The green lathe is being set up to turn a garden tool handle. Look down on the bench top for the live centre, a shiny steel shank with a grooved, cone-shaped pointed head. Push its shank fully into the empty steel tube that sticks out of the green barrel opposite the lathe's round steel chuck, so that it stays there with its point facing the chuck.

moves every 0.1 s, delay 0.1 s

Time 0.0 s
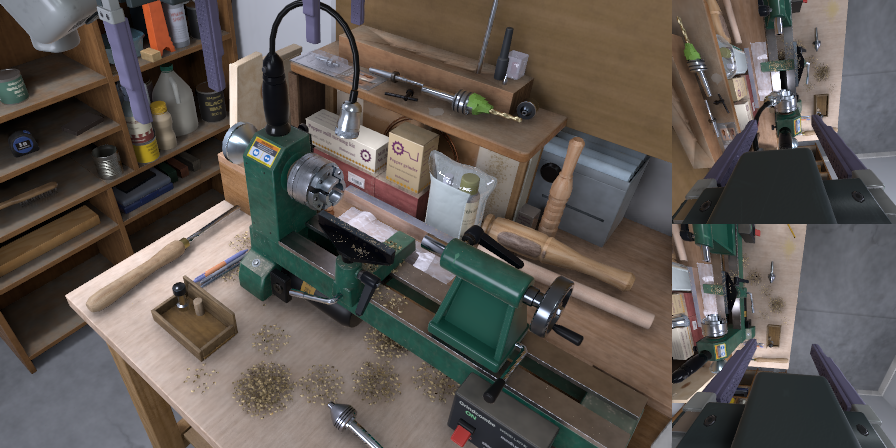C540 R461565374500600500435500424080e419516339 L500568432500600500435500424080e487517485

hold
L500501499
L502504495499499501500
L504509487498498501500
L506516478496496502500
L507523469495495502500
L508529463495494502500e510513477
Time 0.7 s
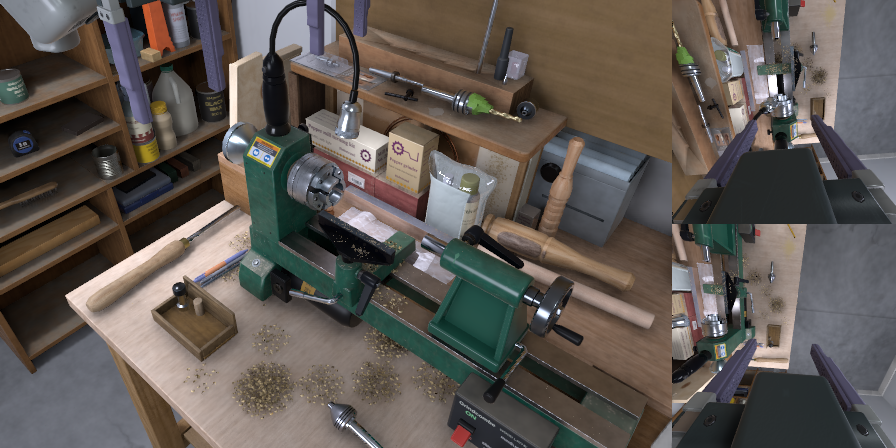C540 R461565374500600500435500424080e419516339 L502573425498600496438496422080e490522479

L508536458495493502500e511513470
L508542455495493500500e509516467
L506548452496494499500e507519461
L505550452497495497500e504518458
L504551454498496494500e501518456
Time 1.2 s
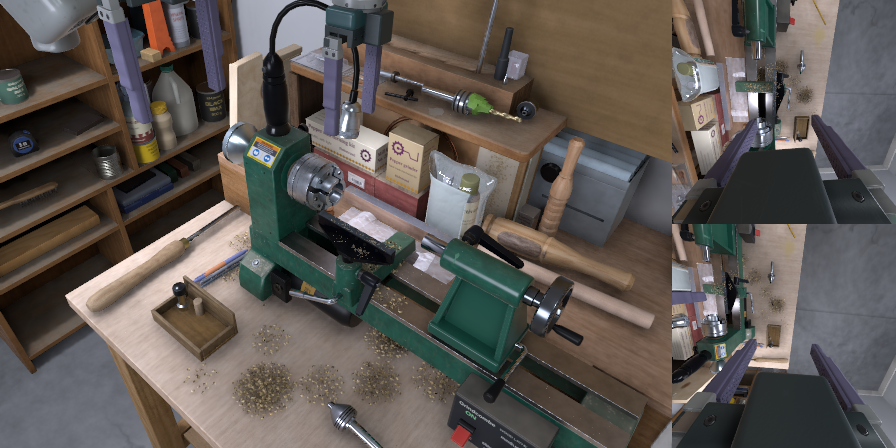C540 R461565374500600500435500424080e419515339 L505594403496599489447489416080e494530460

L502551456498498491500e497518456
L501548457497501489500e493517457
L501541460497503488500e489515459
L501534462496505488500e487512462
L500528464496506488500e486510465
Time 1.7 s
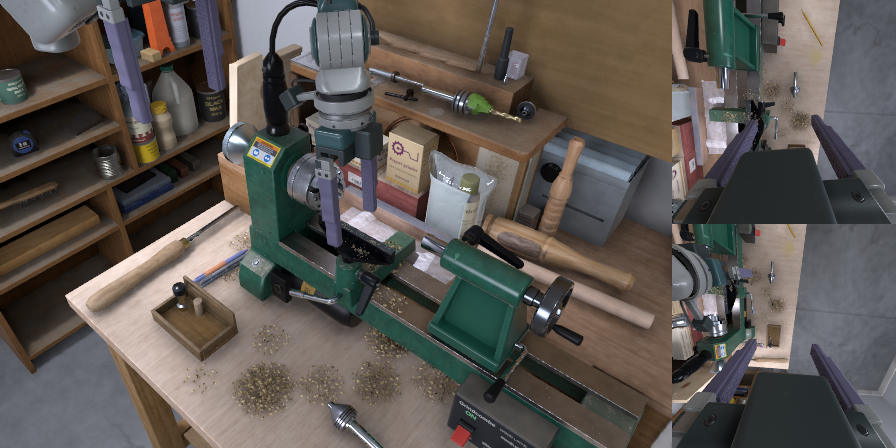C540 R461565374500600500435500424080e419515339 L506616383510599487447494416080e491537442

L500520467495507488500e487507470
L499514470495507489500e487506475
L499508475496507491500e489504481
L499505482497505494500e492502486
L500503489498503496500e495502492
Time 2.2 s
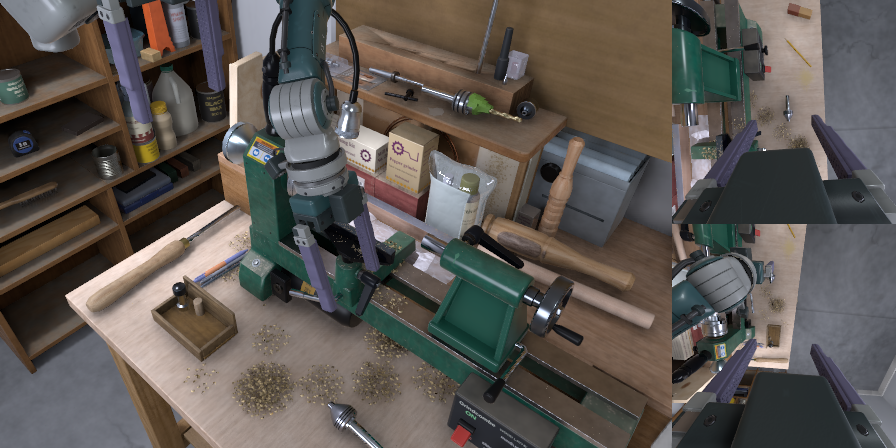C540 R461565374500600500435500424080e419516339 L505627366527594477436500423080e484541426

L500501495
hold
hold
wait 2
R500502500 L500502500
R500506500e500506500 L500506500e500506500
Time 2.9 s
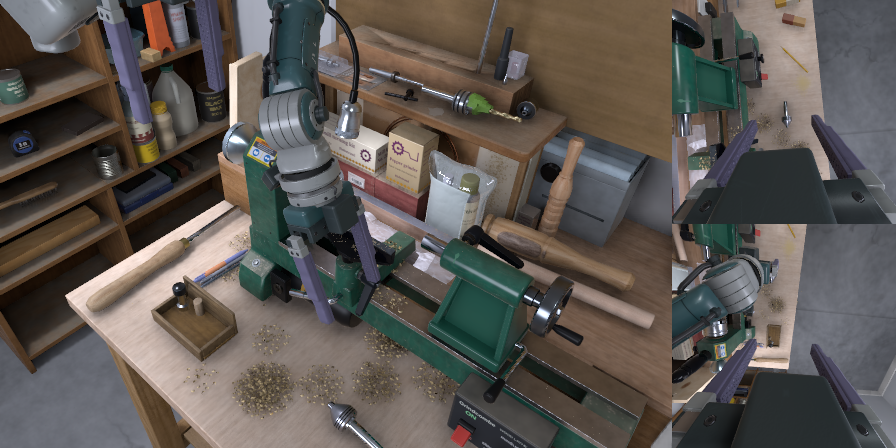C540 R461565374500600500435500424080e419516339 L505627364529593476435500424080e483542425

R500511500e500511500 L500511500e500511501
R500516500e500516500 L500516500e501516501
R500520500e500520500 L500520500e501520501
R500524500e500524500 L500524500e500524500
R500527500e500526500 L500527500e498526499
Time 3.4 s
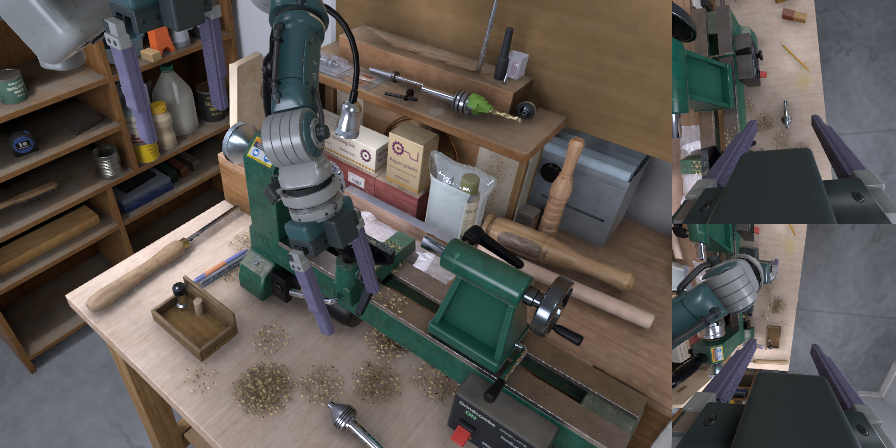C540 R461573374500600500435500424080e419525339 L505635364528593476435500424080e483551425

R500530500e500527500 L500530500e496527498
R500526500e500525500 L500527500e498525499
R500523500e500523500 L500523500e500523500
R500521500e500522500 L500521499e501522501
R500522500e500523500 L500522500e500523501
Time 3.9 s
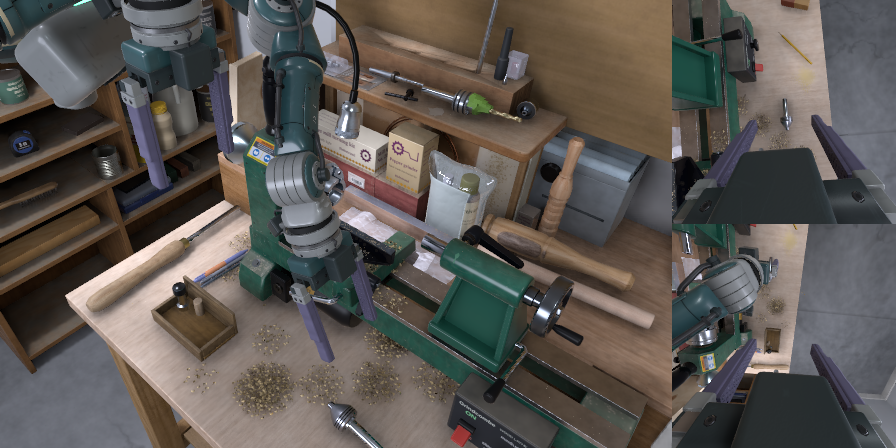C540 R461585374500600500435500424080e419535339 L505648364528593476435500424080e482561424

R500523500e500523500 L500523500e500523500
R500524500e500523500 L500523500e500523500
R500523500e500523500 L500523500e500523500
R500522500e500522500 L500522500e501522501
R500522500e500522500 L500522500e501522501
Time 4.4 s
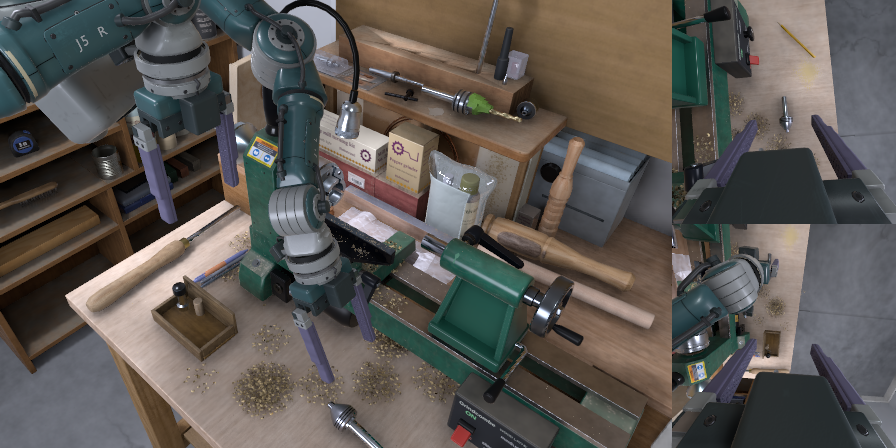C540 R461597374500600500435500424080e419547339 L505660364528593476435500424080e482573424

R500523500e500523500 L500523500e500523500
R500524500e500524500 L500524500e499523500
R500523500e500523500 L500523500e499523500
R500521500e500521500 L500521500e500521500
R500521500e500521500 L500521500e500521500
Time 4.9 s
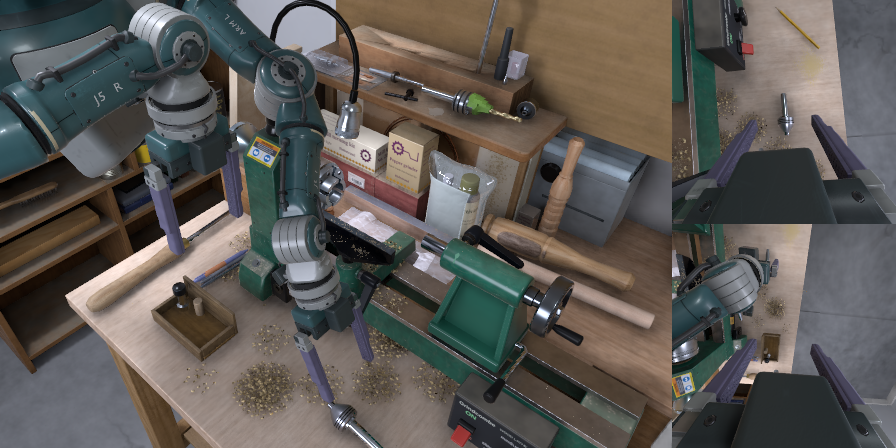C540 R461610374500600500435500424080e419562339 L505673364528593476435500424080e482588424

R500521500e500521500 L500521500e500521500
R500521500e500521500 L500521500e500521500
R500519500e500520500 L500519500e501520501
R500520500e500520500 L500520499e501520501
R500520500e500521500 L500520500e502521501
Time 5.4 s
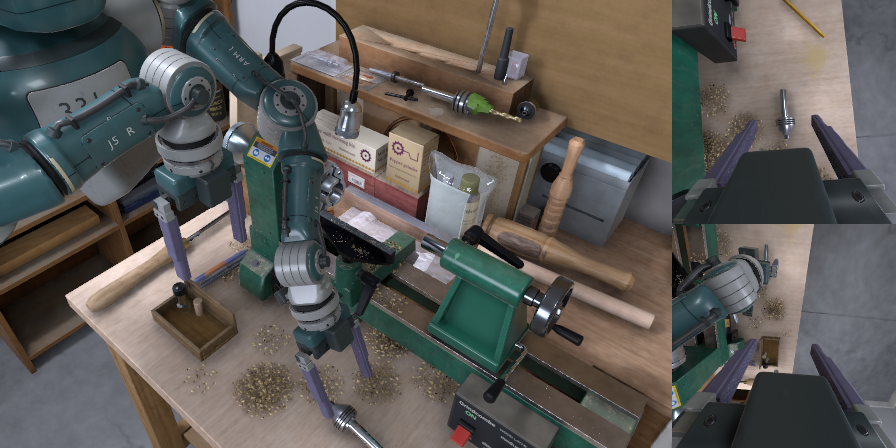C540 R461620374500600500435500424080e419570339 L505683364528593476435500424080e482596424

R500517500e500520500 L500517500e503519502
R500513500e501515501 L501513500e503514502
R500508500e500509500 L500508500e501509501
L500504500
hold
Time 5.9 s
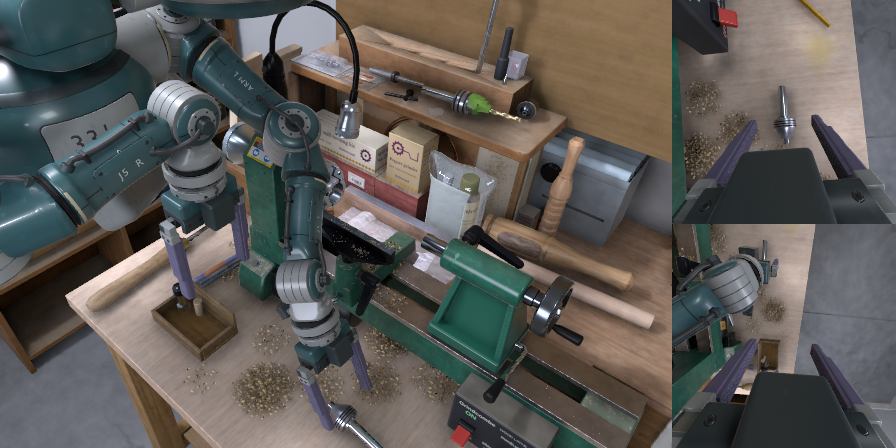C540 R461628374500600500435500424080e419579339 L505690364529593476435500424080e483605425

hold
hold
R500501500 L500509500500500500480
L500517500
L499524500
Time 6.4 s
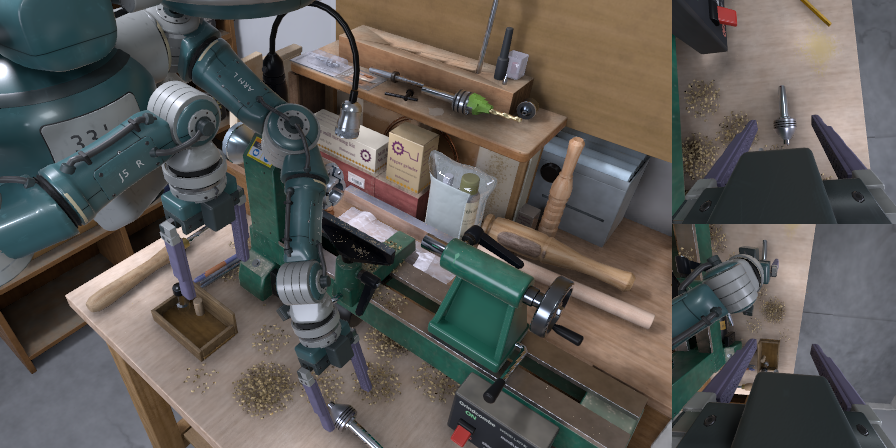C540 R461628374500600500435500424080e419579339 L506692364529593476435500424080e482606424

L500525500
L500523501
L500518501
L500511500
hold
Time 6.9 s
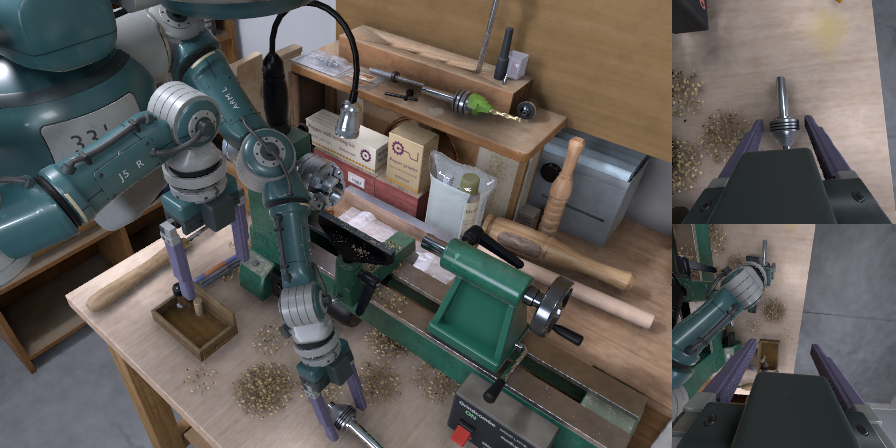C540 R461628374500600500435500424080e419579339 L505703364528593476435500424060e472613419

hold
L500500500500501500460
L500500500500501500460
L500500500500500500460
L501500500500499500460
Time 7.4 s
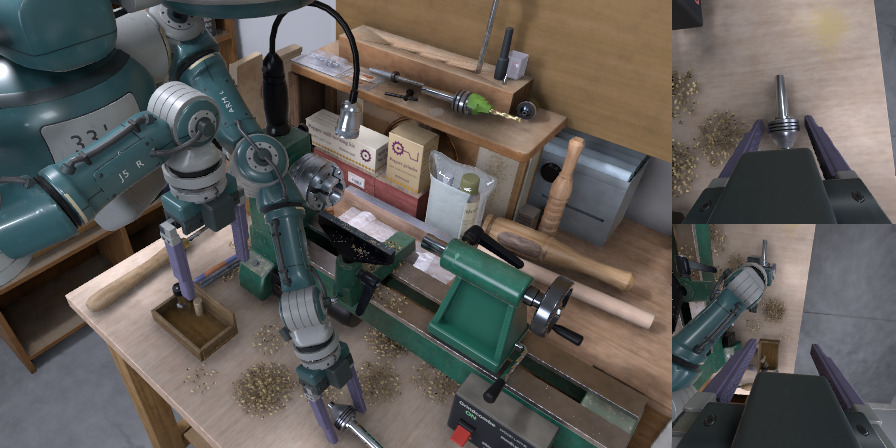C540 R461628374500600500435500424080e419579339 L505704364528593475434500425056e471614418

L500500500500500500460
L500500500500500500490
L500499500500500500490
L500492500500500500490
L501484500
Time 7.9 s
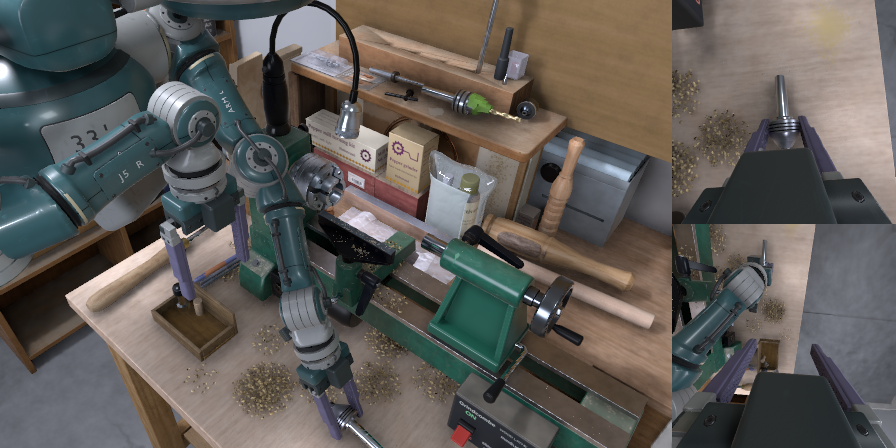C540 R461628374500600500435500424080e419579339 L505704364528593476434500425042e471614418

L502478500
L500477500
L500484500
hold
hold
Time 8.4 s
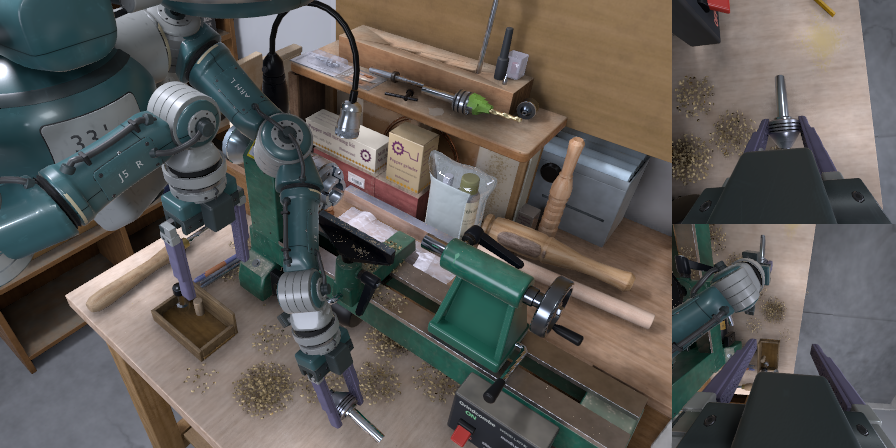C540 R461628374500600500435500424080e419579339 L505695364528593476434500425042e480608424

hold
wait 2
L500500499
hold
hold
L501499499
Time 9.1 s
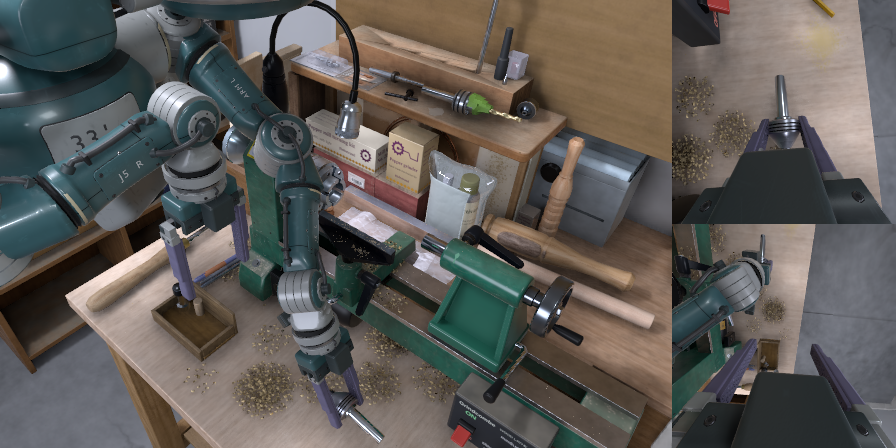C540 R461628374500600500435500424080e419579339 L505695364528593476434500425042e480608424

hold
hold
R500499500 L500498500e502497499
R500496500e500496500 L500495500e502493499
R500491500e500491500 L501490500e502489500
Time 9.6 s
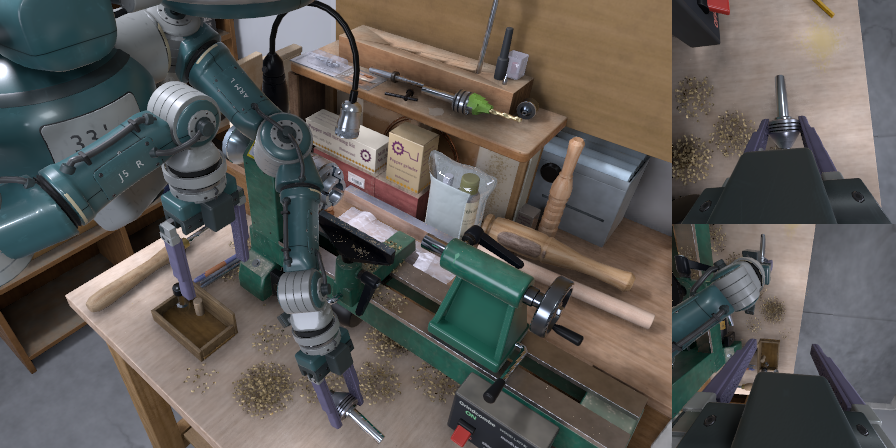C540 R461628374500600500435500424080e419579339 L505695364528593476434500425042e480608423

R501487500e500487500 L501486500e501485500
R501482500e500483500 L501482500e500482500
R500478500e500479500 L500478499e501479501
R500475500e500477500 L500474500e504476503
R500476500e500477500 L501474500e504476503
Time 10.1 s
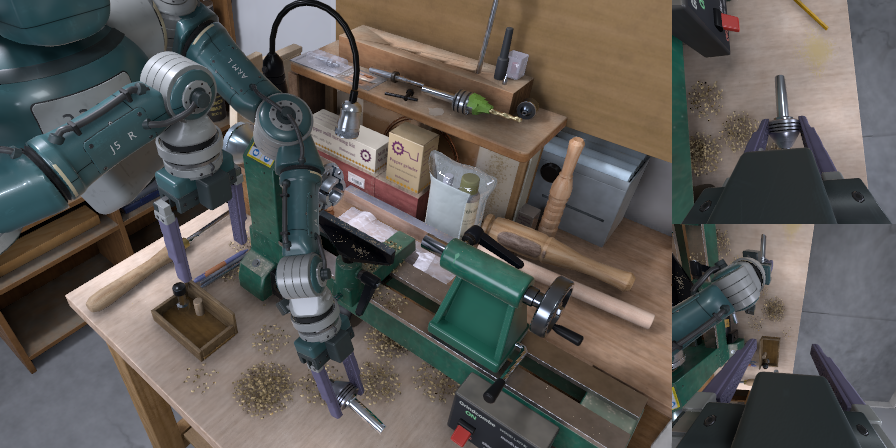C540 R461619374500600500435500424080e419571339 L505686364528593475434500425042e480600423

R500478500e500479500 L501477500e501478501
R500478500e500479500 L500477499e501478501
R500479500e500480500 L500478500e501479501
R501481500e500481500 L501480500e500480500
R500481500e500480500 L500480500e500480500
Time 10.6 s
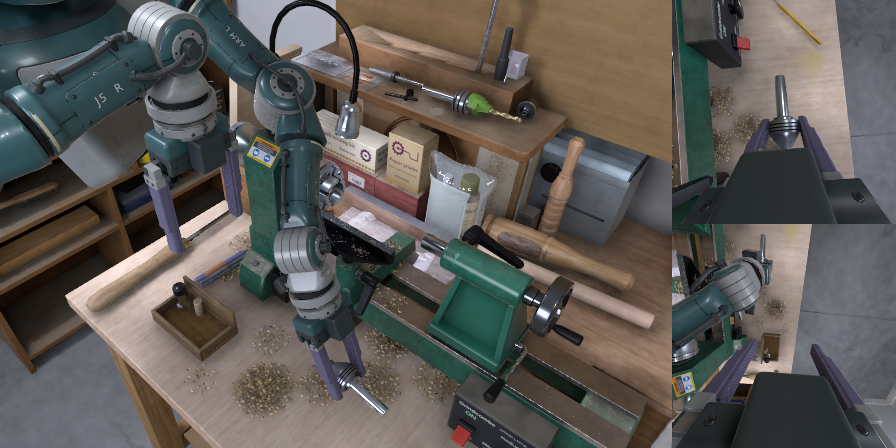C540 R461607374500600500435500424080e420560339 L505674364528593476434500425042e482588424

R500480500e500479500 L500479499e500479500
R500480500e500480500 L501479500e500479500
R500479500e500479500 L501478500e500479501
R500479500e500479500 L500478500e500478501
R501478500e500478500 L500477500e501478501
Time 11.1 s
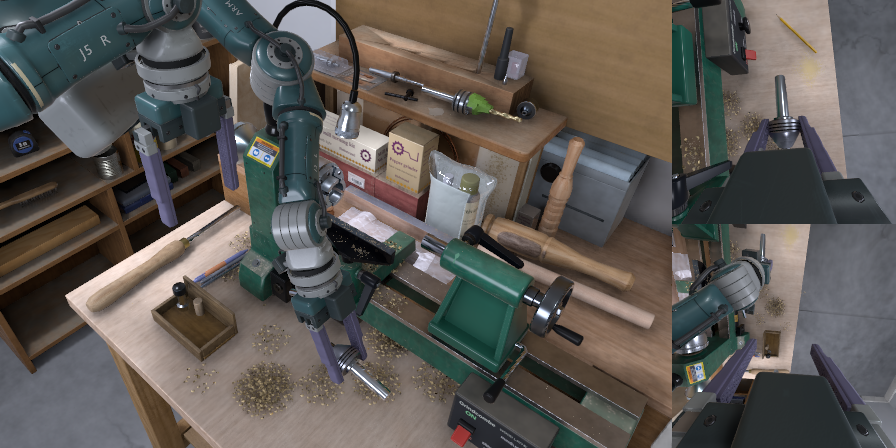C540 R461596375500600500435500424080e420549339 L506664364528593475434500425042e481578424

R500479500e500479500 L500478499e500478500
R500479500e500479500 L501478499e500478500
R500480500e500480500 L500480500e500479500
R500479500e500479500 L500478500e501479501
R500480500e500479500 L500479500e500479501
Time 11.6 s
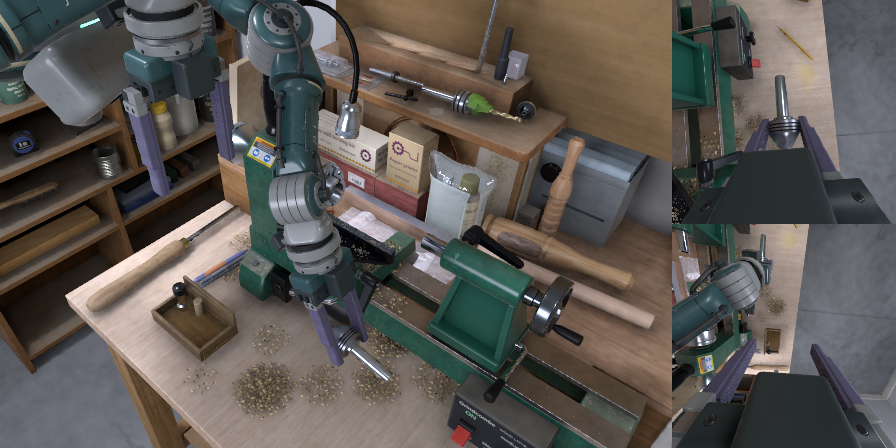C540 R461586375500600500435500424080e420538339 L505653364528593476434500425042e481567424

R500479499e500479500 L500478500e500478500
R501478499e500478500 L500477500e501477500
R501477500e500478500 L501477499e501478501
R500479500e500480500 L501479500e500480501
R500480500e500480500 L500479500e500479500
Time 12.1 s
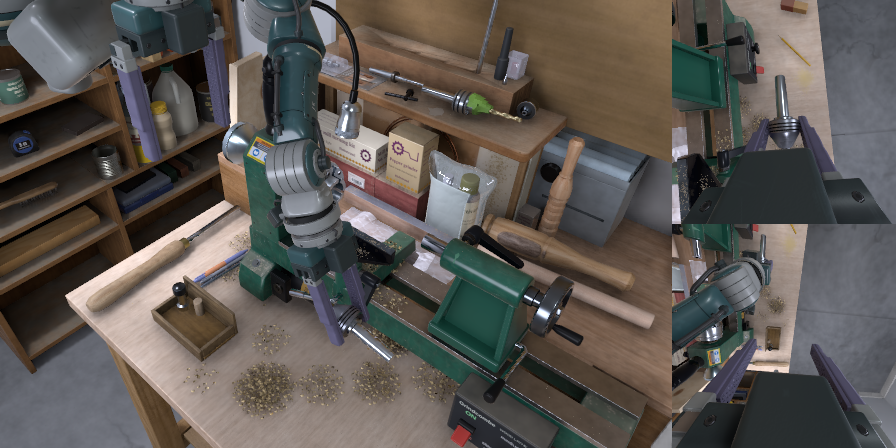C540 R461574374500600500435500424080e420527339 L506642364528593476434500425042e481556424

R500480500e500479500 L500478500e500478500
R500479500e500478500 L500478499e500478500
R500479500e500479500 L500479500e500479500
R500482500e500481500 L500481500e499480499
R500486500e500483500 L501485500e496483498
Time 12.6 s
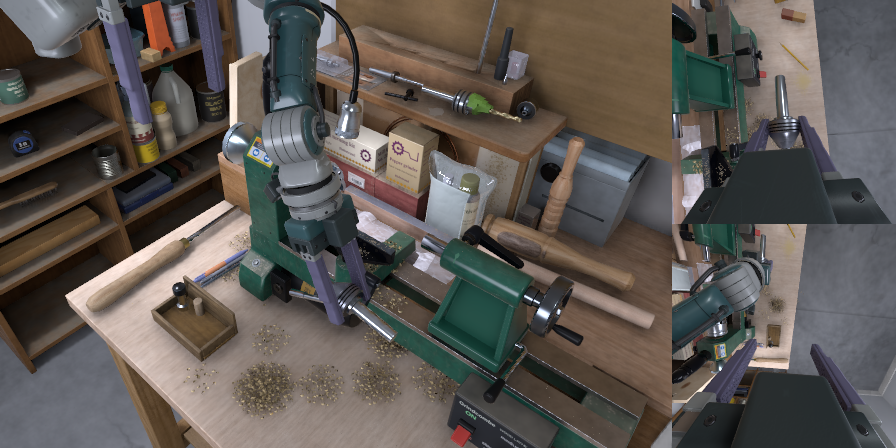C540 R461564374500600500435500424080e420516339 L505631364528593476434500425042e481545424

R500491500e500489500 L500490499e496490498
Le499495499
hold
L501498500
hold
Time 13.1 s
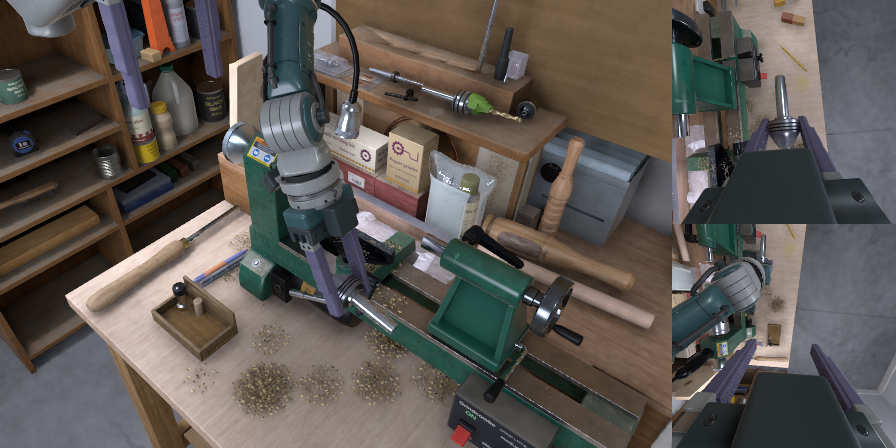C540 R461561374500600500435500424080e419512339 L505628364528593476434500425042e480540423

hold
hold
L502498508502501497500
L504498518505503494500
L507499529508505490500
L508499535511507488500
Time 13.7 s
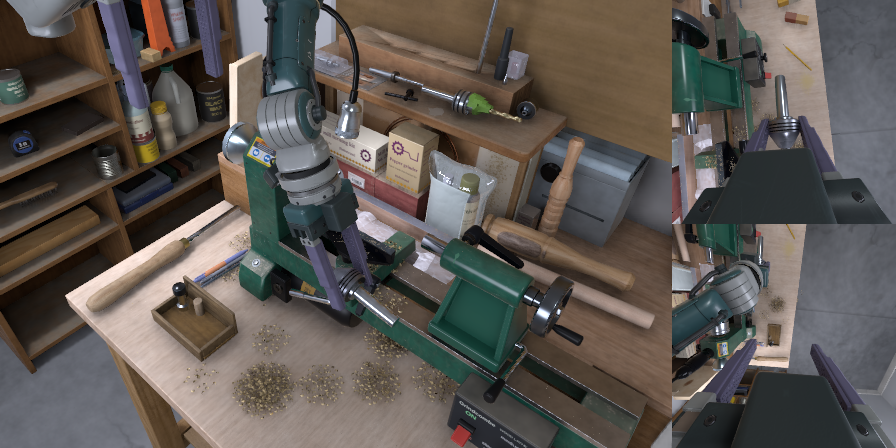C540 R461561374500600500435500424080e419512339 L506628369533592479432507427042e483539427

L508499539512507487500
L509498540512507487500
L509498540512507487500e507497511
L509497540513507486500
L509497540513507486500
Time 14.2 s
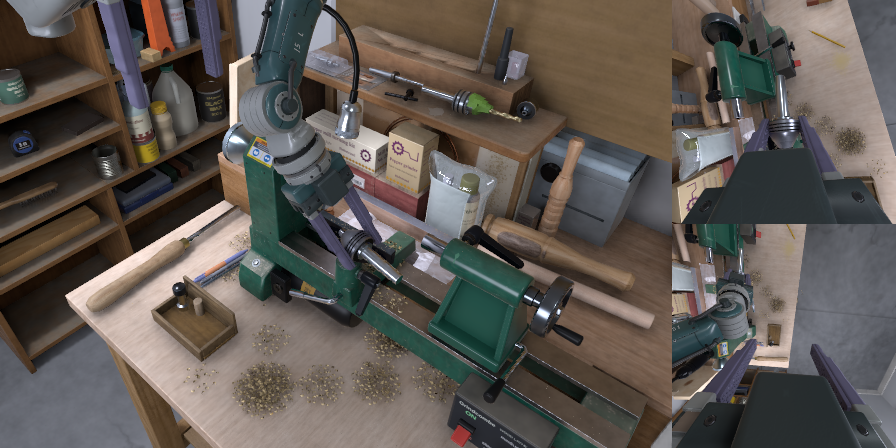C540 R461561374500600500435500424080e419512339 L511627389552585492429538441042e487538434

L509499540513507487500
L511502539512506488500e499509516
L513506538510506489500e497513520
L517513533507504492500e494515519
L519519526504502495500
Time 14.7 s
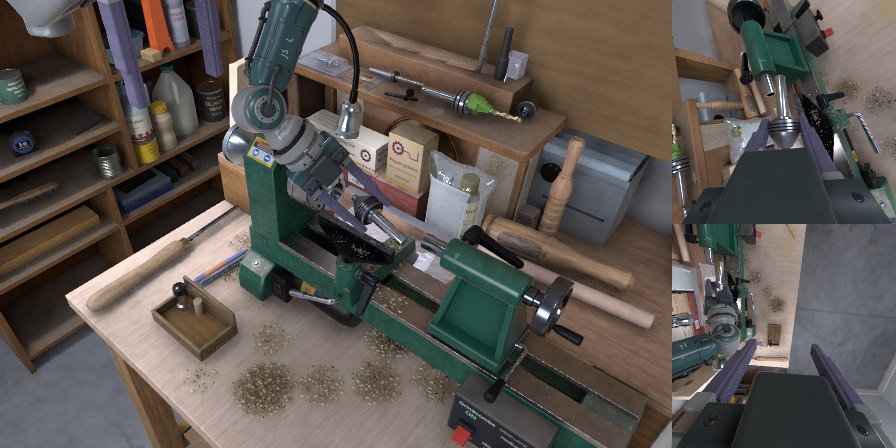C540 R461561374500600500435500424080e419512339 L516628408568573501434562458042e487541440

L517519519
L513516513
L507509506
hold
hold
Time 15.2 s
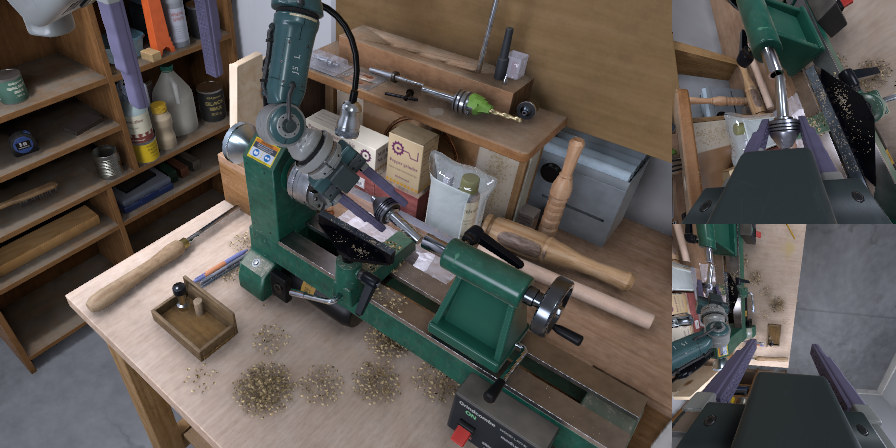C540 R461561374500600500435500424080e419511339 L523637417571570502436566462042e483547444

hold
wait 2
L502498499
L503498498501500500500
L504498498
L503499498
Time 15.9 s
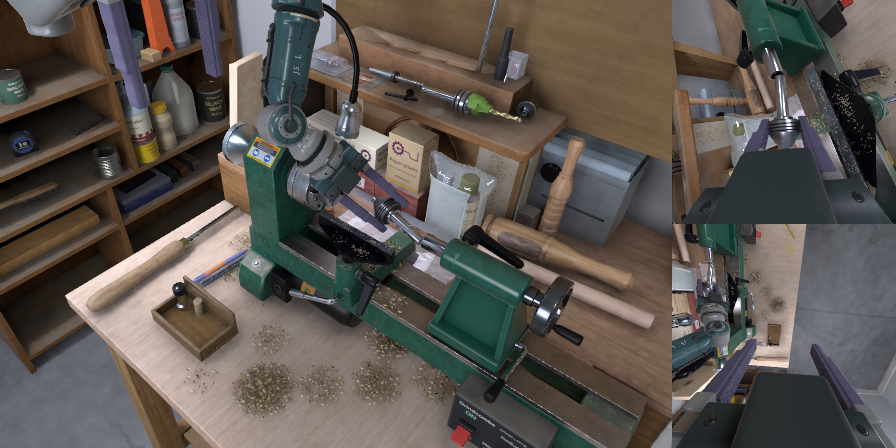C540 R461561374500600500435500424080e419511339 L524637416571571502435566462042e483547444

L503499498
L502499498
L503498498
L504496499
L505495500
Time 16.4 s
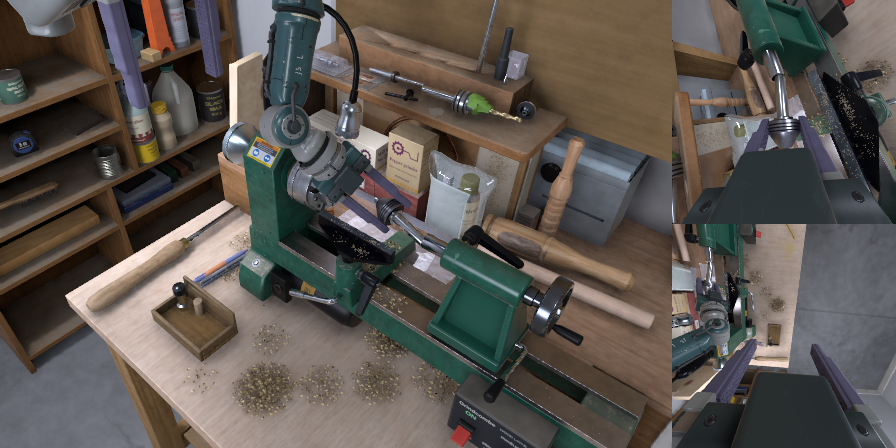C540 R461561375500600500435500424080e419511339 L525636416571571503435566462042e483546443

L505495500
L504496499
hold
L504497500
hold
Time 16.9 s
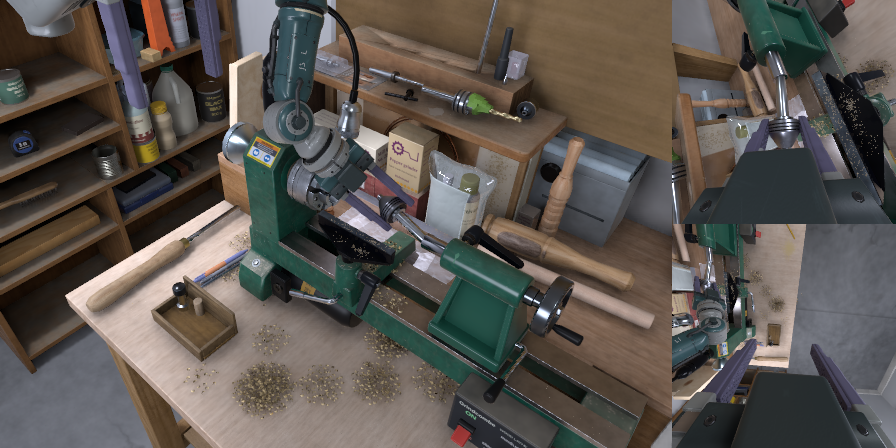C540 R461561374500600500435500424080e419511339 L526635416570571503434566463042e484545444

hold
L503497499499499498500
L502499498496496498500
L501501497492493498500
L500502495490491498500
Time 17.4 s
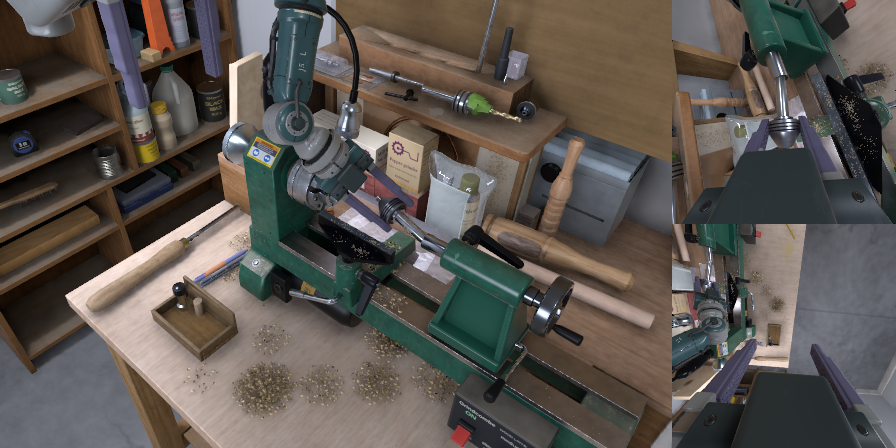C540 R461561374500600500435500424080e419511339 L525636415570571502436565459042e484546444

L500503494489490498500
L500504493488490498500
L500504494489491498500
L499502497493494499500
hold
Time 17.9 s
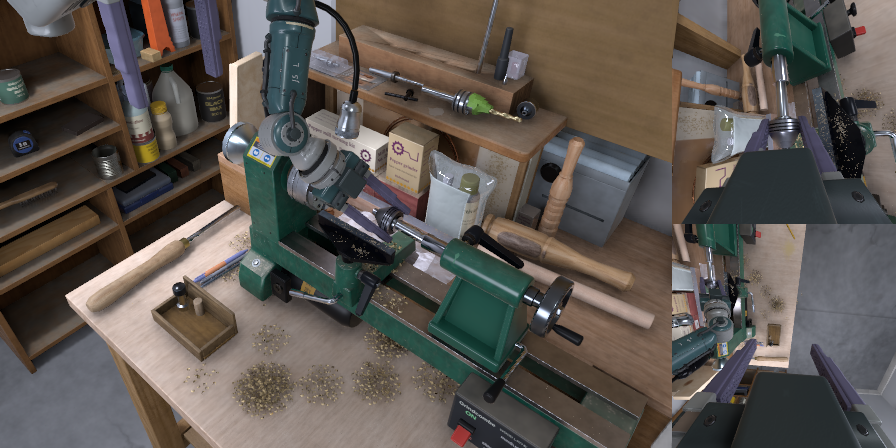C540 R461561374500600500435500424080e419511339 L525638412572570501446556437042e480550442

hold
hold
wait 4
L504499497499500500500
L509499493497500501500
L512499490496499502500
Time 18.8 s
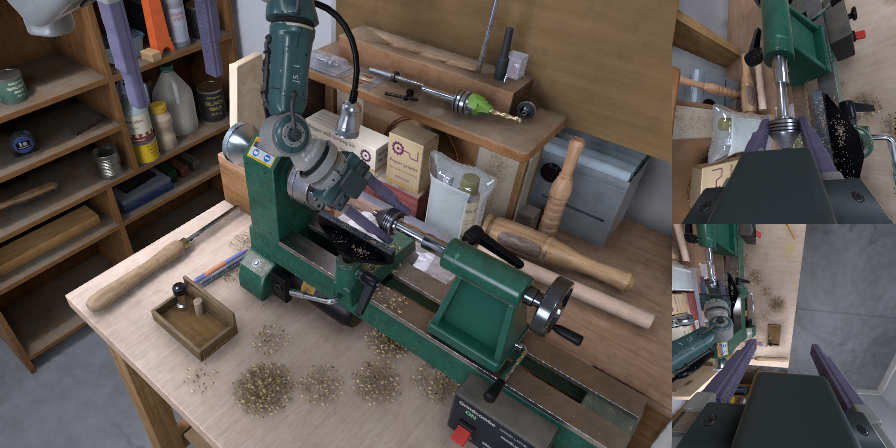C540 R461561374500600500435500424080e419511339 L526639412571570500445555437042e480550442

L513499489495499503500
L513499489495500504500
L513498489495500503500
L512498490497499502500
L510498492
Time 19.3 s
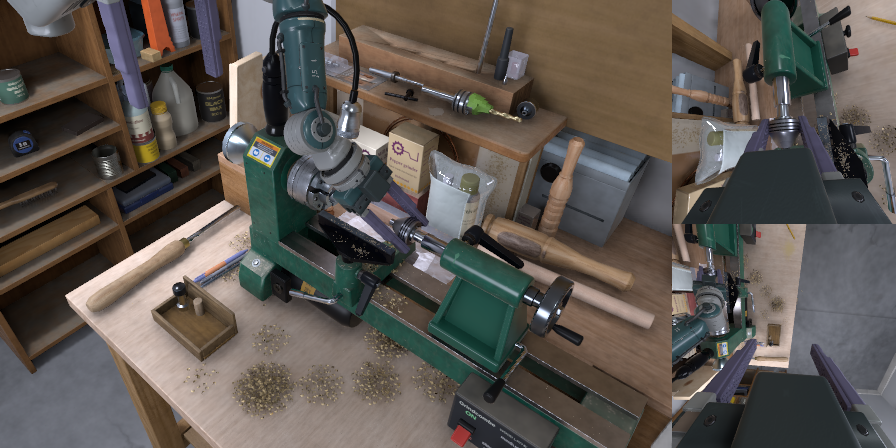C540 R461561374500600500435500424080e419511339 L532639406566575494442546433042e481549441

L508498494
L507498496
L505497497500500499500
L504497497
hold
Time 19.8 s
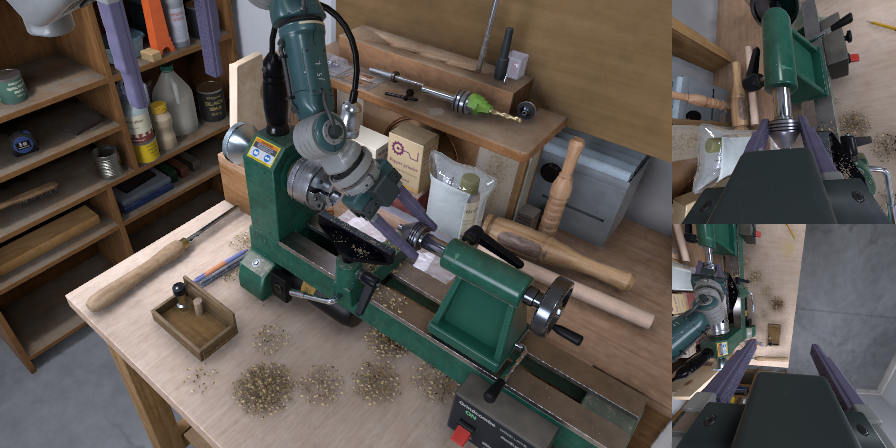C540 R461561375500600500435500424080e419511339 L534639404566575494442546432042e479550437

hold
L504497498
L502496499
L501496501
L499496502
R501499500
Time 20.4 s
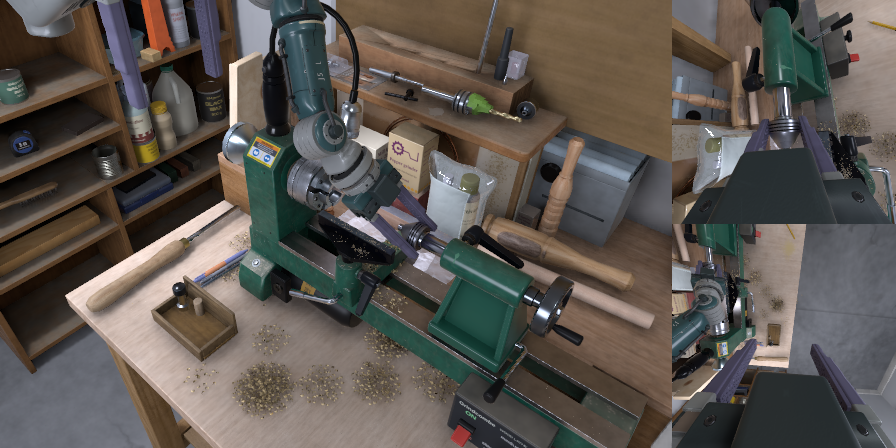C540 R461561374500600500435500424080e419512339 L534639404566575494442545432042e479550437

L499497502
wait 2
L500498501
hold
L500498501500500500500
hold
